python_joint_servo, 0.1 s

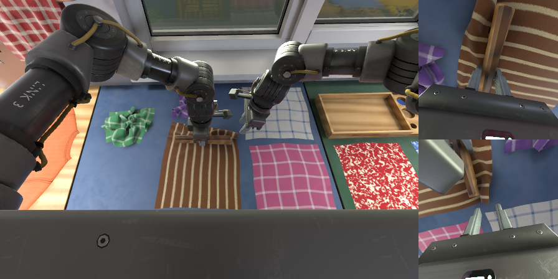R joints 79 25 -106 95 -57 -7 69, 502 -121 850, 1 24 -97, 100 -4 0, 33. L joints 84 -3 -125 82 -55 -2 85, 476 24 804, 0 0 -100, -100 4 0, 28. Torso joints 799. Base. Head 0 62. Camera 115 0 1475, 47 0 -88, 0 -100 0
right.servo_j([1.382, 0.435, -1.851, 1.661, -0.992, -0.124, 1.212])
right.gripper.move(0.033)
left.servo_j([1.460, -0.058, -2.184, 1.439, -0.956, -0.036, 1.477])
left.gripper.move(0.028)
torso.move(0.799)
base.move(0.000, 0.000, 0.000)
head.move(-0.001, 1.081)

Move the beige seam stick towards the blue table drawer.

left.servo_j([1.460, -0.058, -2.184, 1.437, -0.956, -0.036, 1.476])
left.gripper.move(0.025)
head.move(-0.004, 1.082)
